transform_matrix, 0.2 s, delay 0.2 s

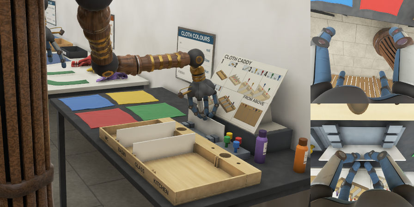R 790 -301 920, 24 -13 -96, 93 31 19, 25, tips 0 -22 179, 22 -1 179, 0 22 178, -22 0 179. L 465 426 1109, 0 0 -100, 42 -91 0, 195, tips 0 110 179, 110 0 179, 0 -110 179, -110 0 179. Base. Camera -902 -1104 1521, 81 52 -29, 55 -84 3
right matrix: -0.269 0.932 0.243 0.790 0.943 0.306 -0.129 -0.301 -0.195 0.195 -0.961 0.920; gripper: 0.025; thumb: 0.000 -0.022 0.179; index: 0.022 -0.001 0.179; middle: 0.000 0.022 0.178; ring: -0.022 0.000 0.179
left matrix: 0.906 0.422 -0.002 0.465 0.422 -0.906 -0.003 0.426 -0.003 0.002 -1.000 1.109; gripper: 0.195; thumb: 0.000 0.110 0.179; index: 0.110 0.000 0.179; middle: 0.000 -0.110 0.179; ring: -0.110 0.000 0.179
base: 0.000 0.000 0.000

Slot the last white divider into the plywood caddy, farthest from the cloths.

right matrix: -0.269 0.932 0.244 0.790 0.943 0.306 -0.129 -0.302 -0.195 0.195 -0.961 0.909; index: 0.021 -0.001 0.179
